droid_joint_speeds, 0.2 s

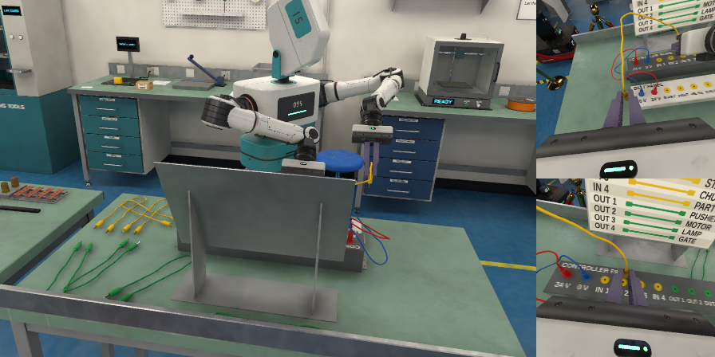R joints 113 47 -121 122 -123 100 127, 491 -357 141, 44 -61 -66, -81 -59 1, 12. L joints 109 26 -103 103 -98 40 33, 539 -69 206, 44 -57 -69, -80 -60 -2, 12. Torso joints 356. Base. Camera 1227 -1201 725, -66 64 -39, 69 72 3

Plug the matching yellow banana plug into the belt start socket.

[-0.12, -0.03, -0.04, -0.01, -0.10, -0.04, 0.09, 1.00, 0.00, 0.00, 0.00, 0.00, 0.00, 0.00, 0.00, 1.00, 0.000, 0.000, 0.000, 0.00]
